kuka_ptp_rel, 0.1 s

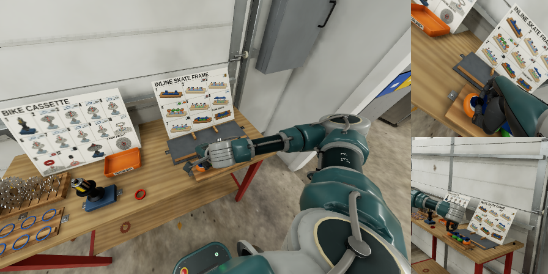R joints 73 64 -96 137 31 -71 81, 423 -144 51, 0 1 -100, 100 6 0, 7, tips 17 31 106, 18 61 108, 7 45 62, -10 43 56, -22 42 51. Torso joints 706. Base. Head -23 48. Camera 125 -35 575, 62 -26 -74, -39 -92 0

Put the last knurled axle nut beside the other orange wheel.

PTP_REL {A1 -1.67, A2 -4.65, A3 2.19, A4 -1.32, A5 1.78, A6 -10.35, A7 10.43}
GRIP(0.0)
